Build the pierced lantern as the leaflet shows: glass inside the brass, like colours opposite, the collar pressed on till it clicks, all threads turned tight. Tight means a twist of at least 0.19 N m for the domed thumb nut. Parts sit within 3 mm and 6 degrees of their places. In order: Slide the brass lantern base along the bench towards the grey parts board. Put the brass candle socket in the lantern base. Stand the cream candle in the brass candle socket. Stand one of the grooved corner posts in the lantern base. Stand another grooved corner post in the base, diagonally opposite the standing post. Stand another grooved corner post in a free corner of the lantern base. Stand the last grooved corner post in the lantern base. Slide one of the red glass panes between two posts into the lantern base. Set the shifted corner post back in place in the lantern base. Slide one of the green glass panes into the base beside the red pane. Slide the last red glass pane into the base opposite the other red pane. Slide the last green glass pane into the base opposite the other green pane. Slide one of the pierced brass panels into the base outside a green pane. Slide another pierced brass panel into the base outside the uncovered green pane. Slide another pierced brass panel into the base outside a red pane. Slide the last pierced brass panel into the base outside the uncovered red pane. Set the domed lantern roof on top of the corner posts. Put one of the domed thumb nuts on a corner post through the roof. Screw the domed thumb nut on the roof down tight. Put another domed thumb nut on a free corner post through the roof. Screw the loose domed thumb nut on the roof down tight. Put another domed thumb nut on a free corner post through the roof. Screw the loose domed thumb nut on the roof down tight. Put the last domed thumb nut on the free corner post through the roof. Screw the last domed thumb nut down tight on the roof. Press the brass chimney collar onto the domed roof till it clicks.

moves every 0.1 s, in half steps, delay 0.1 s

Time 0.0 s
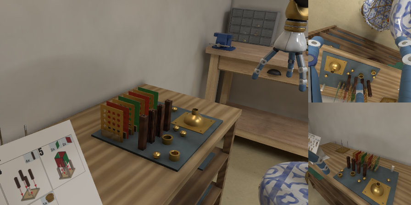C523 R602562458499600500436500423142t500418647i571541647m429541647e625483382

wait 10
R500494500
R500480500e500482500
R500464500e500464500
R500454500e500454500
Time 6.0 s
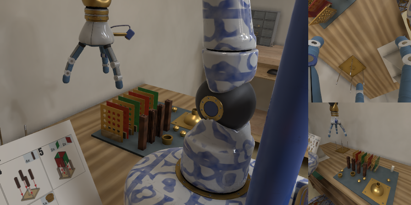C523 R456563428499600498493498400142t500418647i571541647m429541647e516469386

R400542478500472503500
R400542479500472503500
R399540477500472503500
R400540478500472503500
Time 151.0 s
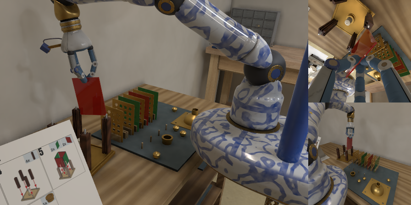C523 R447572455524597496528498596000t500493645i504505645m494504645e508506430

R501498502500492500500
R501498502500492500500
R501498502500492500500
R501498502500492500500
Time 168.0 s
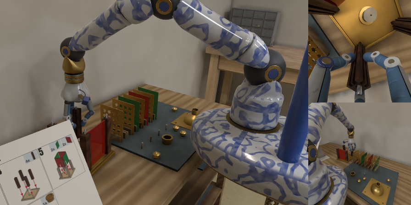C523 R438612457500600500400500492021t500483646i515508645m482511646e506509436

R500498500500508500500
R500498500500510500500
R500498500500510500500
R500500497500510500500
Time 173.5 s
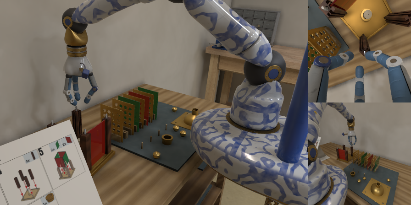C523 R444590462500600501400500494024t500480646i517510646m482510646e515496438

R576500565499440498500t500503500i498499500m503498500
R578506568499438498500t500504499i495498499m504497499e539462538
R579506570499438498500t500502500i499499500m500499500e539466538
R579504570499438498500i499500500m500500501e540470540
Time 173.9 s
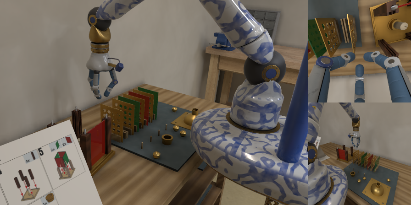C523 R460591476499600500413499452019t500482646i514508646m485509645e524487446

R576504569500438500500t500504499i495497498m505498498
R570506562500444500500t500502500i500500501m501500500
R560506552500452497500t500502499i498499499m502499499
R542508536500466497500t500505498i494496497m506496497
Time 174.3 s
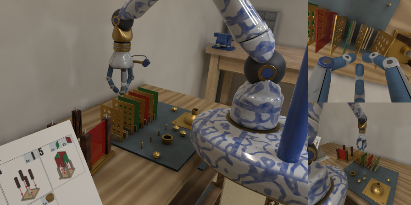C523 R475592489499600500439499421016t500484646i513508646m486508645e531482455

R526510523502478499500t500499501i502501501m499500502
R512506511500490500500m498501502
hold
R500500500
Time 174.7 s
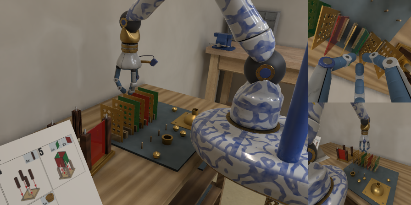C523 R478593493499600500448499415017t500483647i514508646m486508646e533482457

hold
R500502500
R501512502
R501522504502500499500
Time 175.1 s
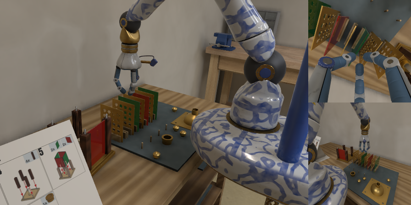C523 R478595493500600500447500415017t500483647i515508647m486508646e532483457

R500532503
R500538503
R501534502
R500524500
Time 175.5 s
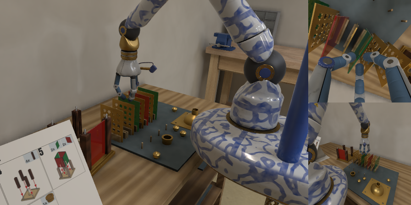C523 R478602493500600500447500415017t500483647i515508647m486508646e529486459

R502512499
hold
hold
hold
Rt500505500i496497500m504498500
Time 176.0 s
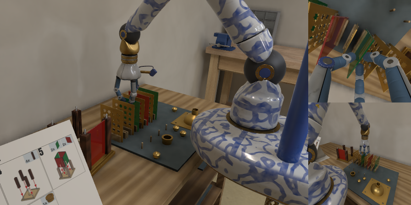C523 R478603493500600500447500415017t500483647i515508647m486508646e528486459

hold
Rt500506500i495497500m504498500
Rt500505500i495498500m504498500
Rt500506500i495497500m504498500
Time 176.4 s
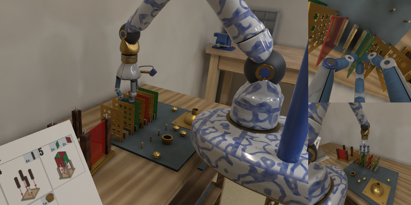C523 R478603493500600500447500415007t500489647i510506647m490506647e528486459

Rt500500499i499500500m505497500
Rt500499499m505496499
Rt500507497i493495496m505496497
Rt500517493i482489489m515490489
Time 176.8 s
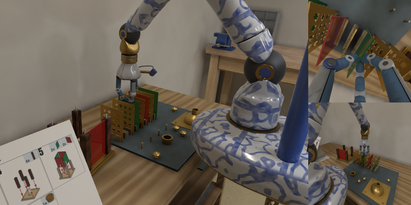C523 R478603493500600500447500415003t500489647i508505647m494505647e528486459

Rt500524487i474484480m524485480
Rt500525484i473483477m527483476
hold
hold
R499478498m525483478
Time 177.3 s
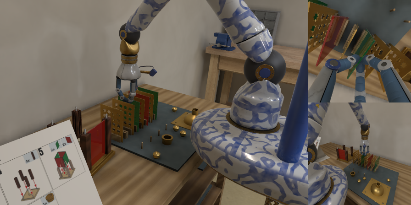C523 R478604493500600500447500415000t500492647i505505646m495505646e528486459

R499456498
R500430500
R501412502
R500398500
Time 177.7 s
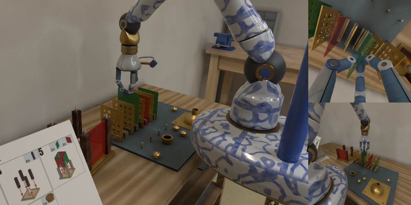C523 R478590493500600500448500415000t500492647i505505646m495505646e534481457

R499390496500500500500
R492392483501498502500
R482400465503496503500
R469422440502494506500
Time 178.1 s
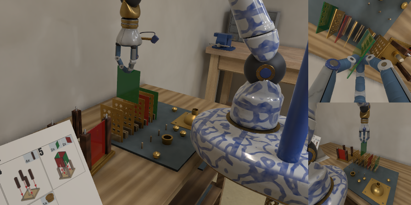C523 R476567489498600502449500414000t500492647i505505646m495505646e544475452

R460446422503492507500i474483477m526484477
R454472408505490509500
R452490402506490511500e502496465
R450502399504488512500e497500464
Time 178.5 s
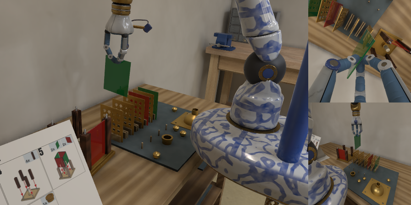C523 R467560471491600505455501411000t500492647i505505646m495505646e546473445

R451506401504488512500
R456508410503490510500
R463510422505492509500
R477520452
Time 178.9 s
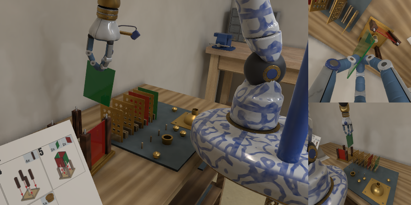C523 R457562451484598508461501408000t500492647i505505646m495505646e544474439

R491528479500498503500
R499520496
hold
hold
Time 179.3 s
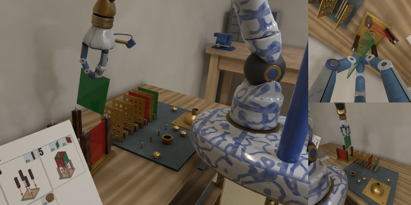C523 R456566449483598508462500408000t500492647i505505646m495505646e543474438

hold
hold
R500502500501500502500
R502504499504498502500
R502506496
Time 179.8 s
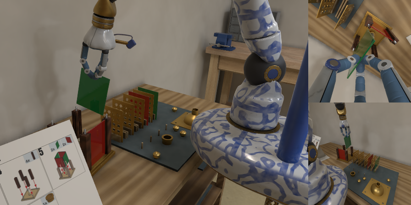C523 R456566449482598508462501407000t500492647i505505646m495505646e543474438

R502506496
R502508499
R501508502
R500510500
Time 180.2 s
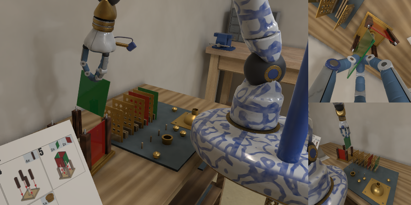C523 R457568448482598509463502407000t500492647i505505646m495505646e542474438

R500508500
R500506500499500498500
R500504500499500496500
R498502501498500494500
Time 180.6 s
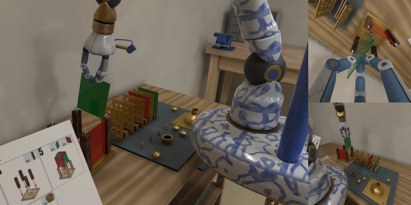C523 R457570448483598509463502407000t500492647i505505646m495505646e541475438

R498502501497500493500
R497502503497500493500
R493502503497500493500
R491504505497500493500
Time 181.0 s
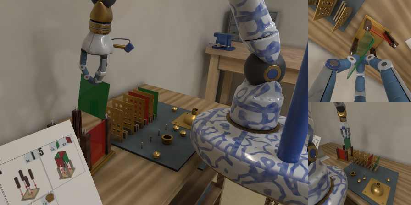C523 R456570448488599506463502407000t500492647i505505646m495505646e539476439

R491506505497500493500
R493508503498500494500
R494508502499500496500
R496508501499500496500
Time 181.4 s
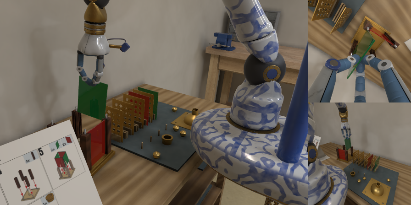C523 R454572449494600505463502407000t500492647i505505646m495505646e534479440

R496508501499500496500
R497506503
hold
hold
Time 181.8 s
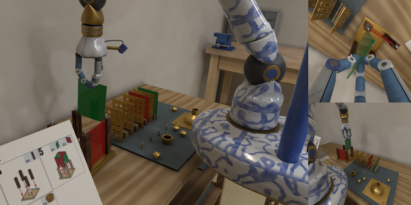C523 R454573449495600504463502407000t500492647i505505646m495505646e532481440

hold
R494506502497500497500
R490514503497500493500
R488532504495500491500
R493550503
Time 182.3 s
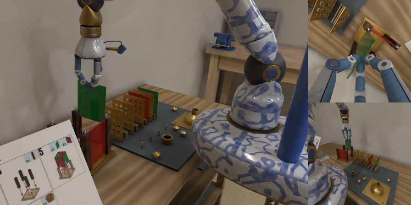C523 R453575450498600503463502407000t500492647i505505646m495505646e529483440

R495570504499500498500
R498582501
R499582498500500500500
R500572500
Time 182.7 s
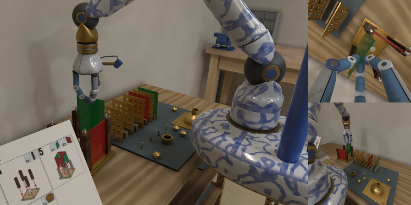C523 R451591450501600501463502407000t500492647i505505646m495505646e520490442

R502556499
R502536499
R500518500
hold
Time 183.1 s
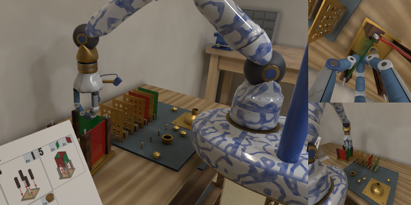C523 R451602450501600501463502407000t500492647i505505646m495505646e517493442

hold
Rt500518489i479486484m520487484
Rt500506497i492495496m507495496
Rt500499500i501500500m499500500
Rt500499500i501500500m499500500
Rt500499499i501501499m499501499
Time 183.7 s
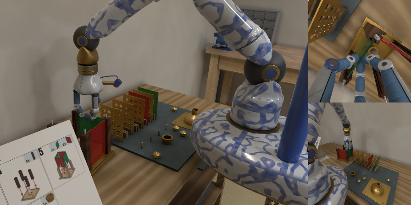C523 R451602450501600501463502407004t500489647i507506647m493506647e517493442

Rt500499499i502501499m499501499
Rt500495500i505502500m496502500
Rt500493499i507502500m494502500
Rt500495500
Rt500498500m496501500
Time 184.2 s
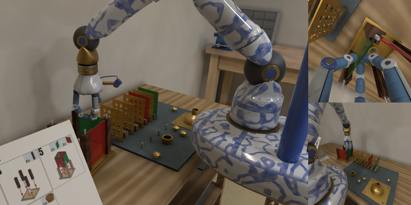C523 R451602450501600501463502407014t500484646i512508646m488508646e517493442

R500496500
R500480500e507492492
R501460502
R505436503
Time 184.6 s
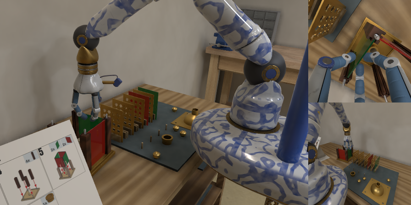C523 R451600450501600501463502407018t500483647i514509646m486509646e519491441

R508418514500502500500
R522416534500504500500
R535428556499506498500
R547460575499506498500
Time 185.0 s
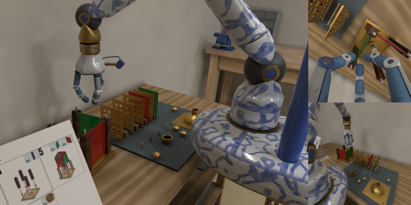C523 R454583455500600501461501408018t500483647i514509646m486509646e528484444

R555490587500506500500
R557512590500508500500
R558522592500508500500
R557526593500508500500
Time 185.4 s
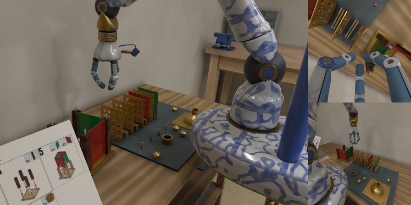C523 R466582474500600501457501410018t500483647i514509646m486509646e534480451

R557526590500508500500e508500529
R557526590500508500500
R556526588500508500500
R551524582500508500500
